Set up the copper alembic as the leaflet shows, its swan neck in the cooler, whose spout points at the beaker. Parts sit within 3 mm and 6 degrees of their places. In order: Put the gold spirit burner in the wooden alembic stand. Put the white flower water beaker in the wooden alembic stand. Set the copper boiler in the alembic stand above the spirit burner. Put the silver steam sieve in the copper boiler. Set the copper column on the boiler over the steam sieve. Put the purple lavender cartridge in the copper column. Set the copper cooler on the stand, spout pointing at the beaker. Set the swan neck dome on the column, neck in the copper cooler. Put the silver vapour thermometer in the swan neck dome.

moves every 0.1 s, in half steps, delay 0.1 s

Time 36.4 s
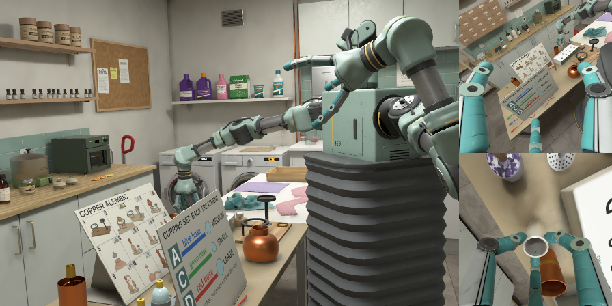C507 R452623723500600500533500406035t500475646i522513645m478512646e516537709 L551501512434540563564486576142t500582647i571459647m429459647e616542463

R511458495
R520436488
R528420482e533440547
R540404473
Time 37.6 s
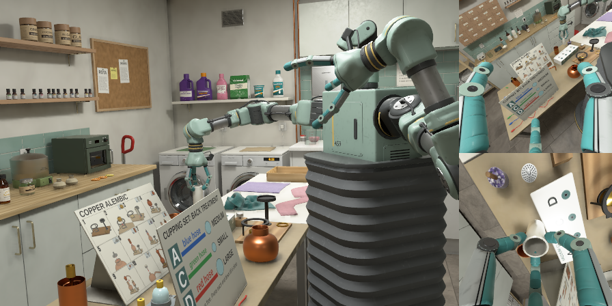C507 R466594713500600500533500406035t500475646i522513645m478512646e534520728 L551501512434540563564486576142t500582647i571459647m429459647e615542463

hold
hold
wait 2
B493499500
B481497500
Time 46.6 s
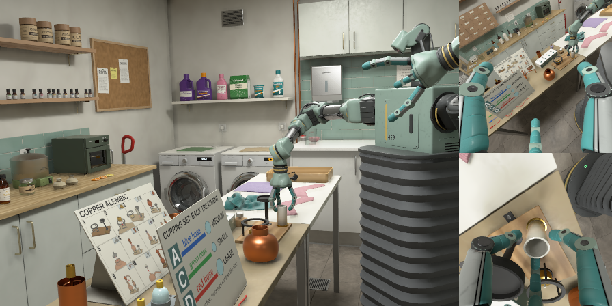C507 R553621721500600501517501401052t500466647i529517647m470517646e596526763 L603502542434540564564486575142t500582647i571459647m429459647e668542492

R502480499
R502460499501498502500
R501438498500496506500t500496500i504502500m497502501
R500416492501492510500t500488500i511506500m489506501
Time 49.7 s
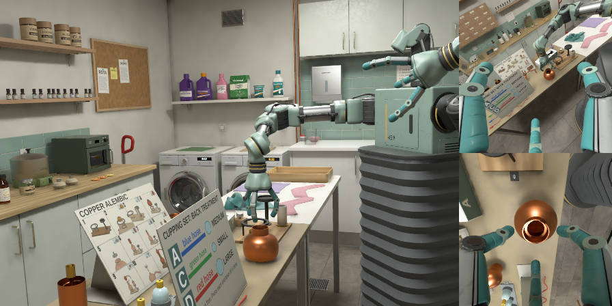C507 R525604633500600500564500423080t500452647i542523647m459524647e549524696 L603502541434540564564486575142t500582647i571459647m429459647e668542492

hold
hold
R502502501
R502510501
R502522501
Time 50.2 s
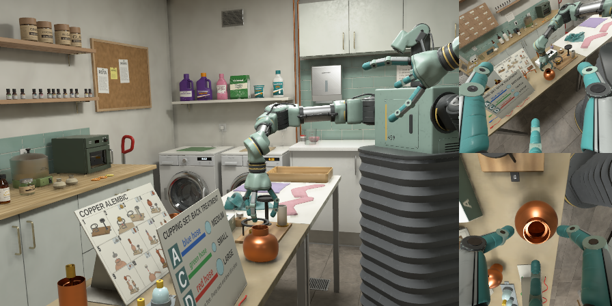C507 R524605633500600500564500423080t500452647i542523647m459524647e549524696 L603502541434540564564486575142t500582647i571459647m429459647e668542492

R503532503t500503500i497499500m502498500
R503540503t500506499i492496499m508495499
R505544503t500502500i498499500m502499500
R502538501
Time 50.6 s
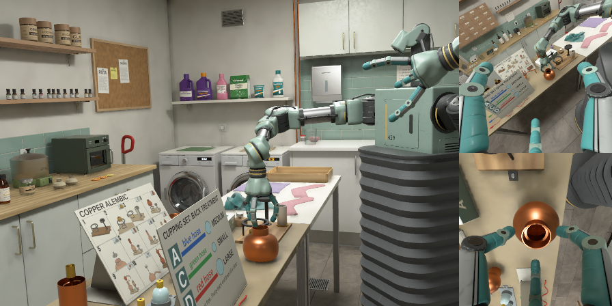C507 R525611633500600500564500423070t500456646i537521646m463521646e550529695 L603502541434540564564486575142t500582647i571459647m429459647e668542492

R502532501
R501520502
R503512503
R503504503
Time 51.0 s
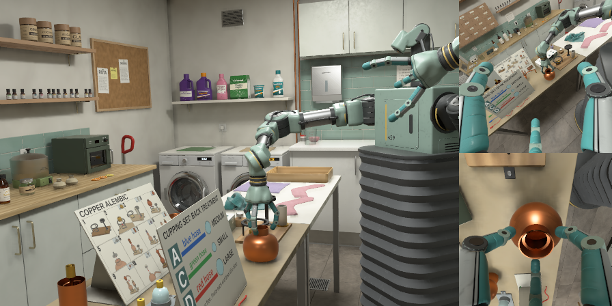C507 R525617633500600500564500423074t500455647i539522647m461522647e550532694 L603502541434540564564486575142t500582647i571459647m429459647e668542492

hold
hold
Rt500504500i496498500m504498500
Rt500512500i489494500m510494500
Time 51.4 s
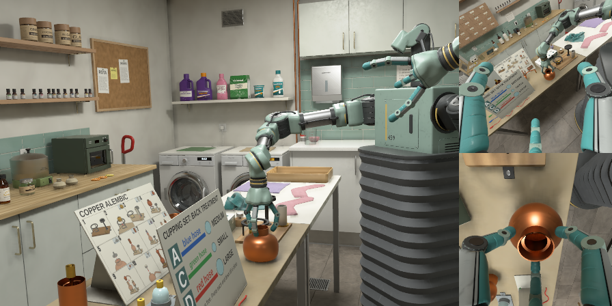C507 R525617633500600500564500423072t500456647i538522647m462522647e550532695 L604502541434540564564486575142t500582647i571459647m429459647e668542492

Rt500512500m510494500
Rt500502499i498499499m502499499
Rt500508497i489493496m512493496
Rt500521492i473485488m527484488
Rt500532486i461478477m539477477
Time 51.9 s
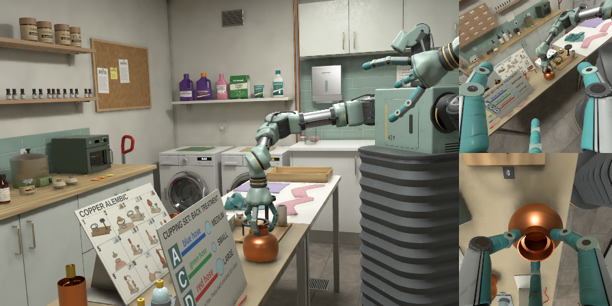C507 R525617633500600500564500423052t500467646i530517646m469517646e550532695 L603502541434540564564486575142t500582647i571459647m429459647e668542492

Rt500532485i460478475m540477475
Rm540478475
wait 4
R502494499
hold
hold
R502490501
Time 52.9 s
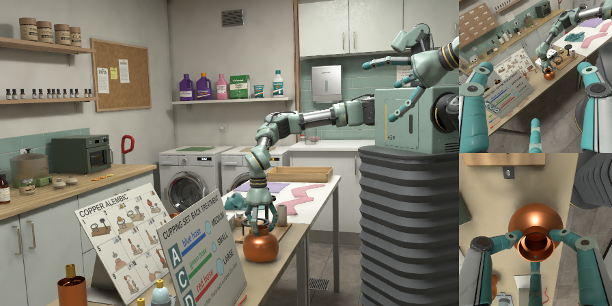C507 R525617633500600500564500423051t500468645i529517646m470517646e550532694 L603502541434540564564486575142t500582647i571459647m429459647e668542492

R501482504
R501466510
R501450520501504502500
R502426539500508500500e501450533
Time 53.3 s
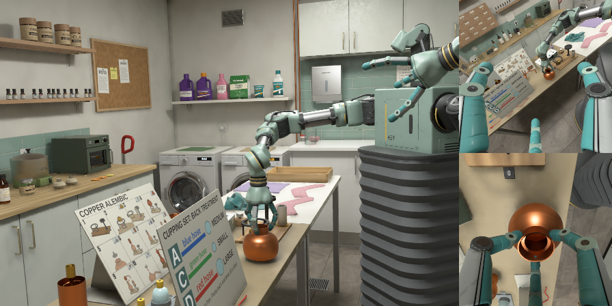C507 R525615634500600500564500423051t500468645i529517646m470517646e550530696 L603502541434540564564486575142t500582647i571459647m429459647e668542492

R502412560500512500500e506438552
R498400584500516500500
R499400602500520500500
R498412615500524500500t500530486m541479475
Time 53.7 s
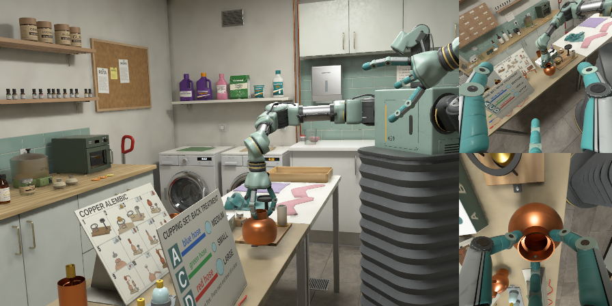C507 R524600644499600500558500418051t500468645i529517646m470517646e552518709 L603501541434540564564486575142t500582647i571459647m429459647e668542492

R501432624499524498500
R501460631502524499500
R499486633502524499500
R499508625502522499500
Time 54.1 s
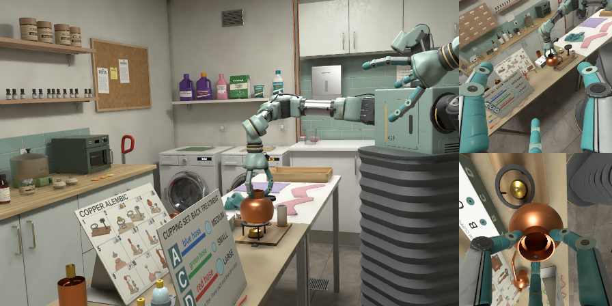C507 R524590666499600500545500411051t500468645i530517646m470518646e560514727 L603502542434540564564486575142t500582647i571459647m429459647e668542492

R499518610500518500500
R500518583500514500500
R501512558500510500500
R502502531
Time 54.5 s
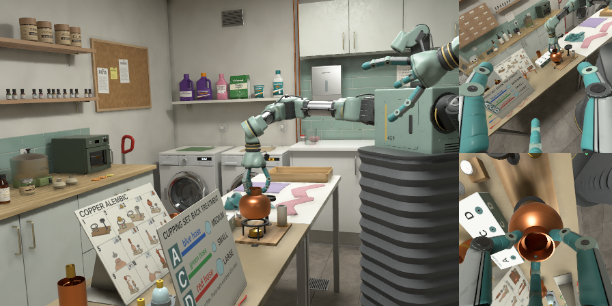C507 R523594684500600500535500406051t500468645i530516646m470518646e567517738 L603501542434540564564487575142t500582647i571459647m429459647e668542492

hold
R502494501
hold
Ri459479475m540478475
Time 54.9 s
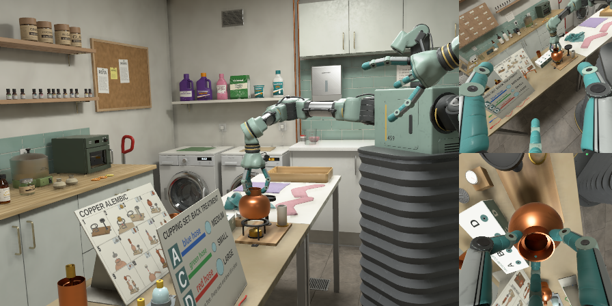C507 R523594686500600500534500406051t500468645i530516646m470518646e568518739 L603502542434540564564486575142t500582647i571459647m429459647e668542492

hold
hold
hold
R504494499
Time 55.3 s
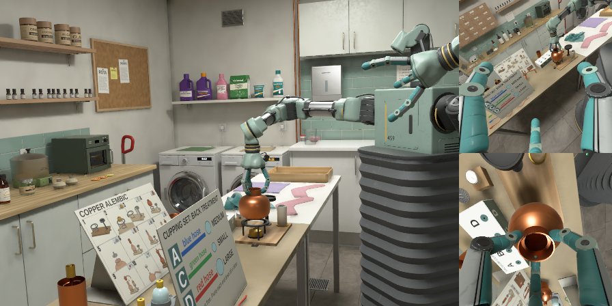C507 R523594686500600500534500406051t500468645i529517646m470517646e568518739 L603502542434540564564486575142t500582647i571459647m429459647e668542492

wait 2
R504498499
R502502499
R502508501
R502512501
R504516501
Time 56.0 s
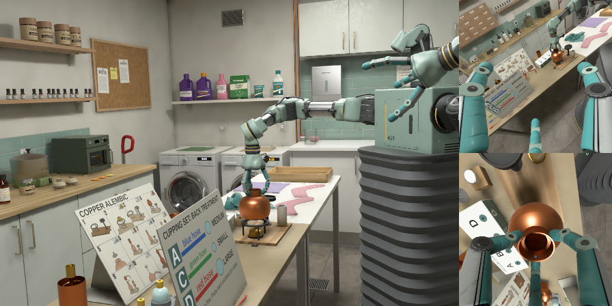C507 R523596686500600500534500406051t500468645i529517646m470517646e567519739 L603502542434540564564486575142t500582647i571459647m429459647e668542492

R502518501
R502518501
R502514501
R504508499
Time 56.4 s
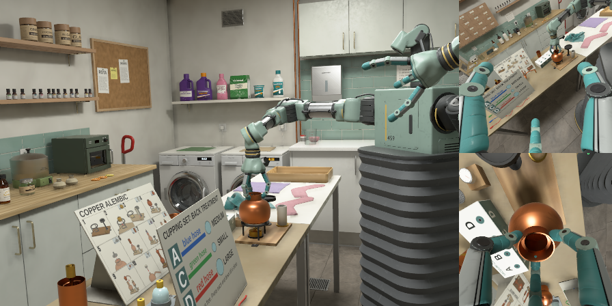C507 R523600686500600500534500406051t500468645i529517646m470517646e567521738 L603502542434540564564486575142t500582647i571459647m429459647e668542492

R502502499e493498491
Re493496491
hold
Ri459480474
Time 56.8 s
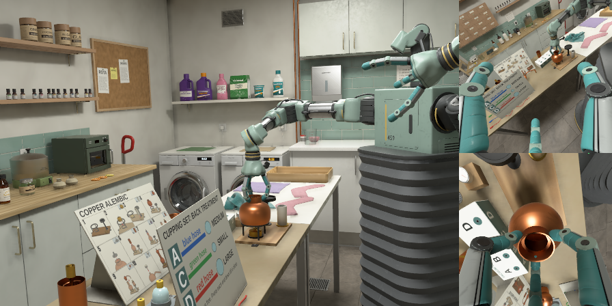C507 R523601686500600500534500406051t500468645i529517646m470517646e567520738 L603501542434540564564486575142t500582647i571459647m429459647e668542492

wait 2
R502498499t500516495i477489491m523488491
R502498499500500500500t500499500i500499500m501500500
Rt500499500i501500500m499501500
Rt500498500i502501500m498501500
R502498501t500497500i502502500m498501500
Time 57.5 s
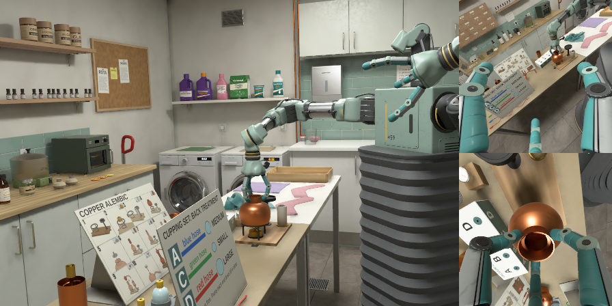C507 R523601686500600500534500406056t500465646i532518646m468519646e567520738 L603502542434540564564486575142t500582647i571459647m429459647e668542492

Rt500492500i506504500m494504500
Rt500491500i507504500m494504500
Ri505503500
Rt500497501
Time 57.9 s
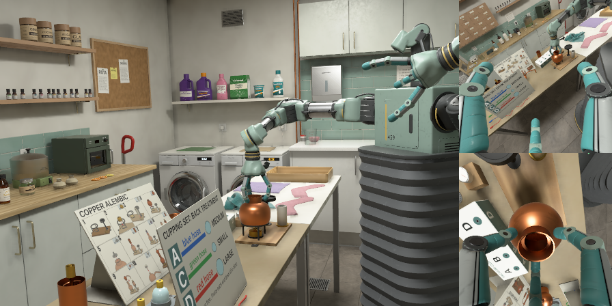C507 R523601686500600500534500406071t500456646i538522646m462522646e567520738 L603502542434540564564486575142t500582647i571459647m429459647e668542492

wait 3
R502492501
R502484501
R503470503501502504500
R504460507500504508500t500504500i497498500m503498500
